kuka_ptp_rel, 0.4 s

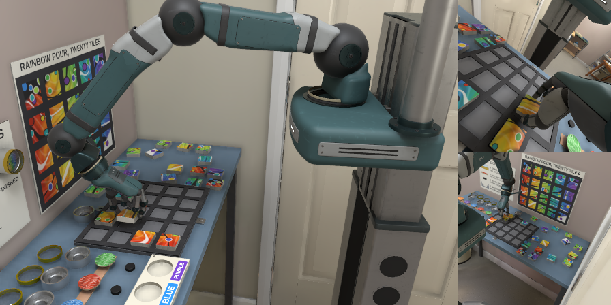R joints -13 73 67 75 -163, 533 81 46, 5 -17 -98, -100 2 -5, 26, tips 15 19 124, 15 74 125, 7 45 62. Torso joints 778. Base. Camera 227 899 593, 7 -91 -41, -100 -9 2

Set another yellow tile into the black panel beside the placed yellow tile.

PTP_REL {A1 -0.10, A2 1.54, A3 -1.70, A4 0.10, A5 0.70}
GRIP(10.7)
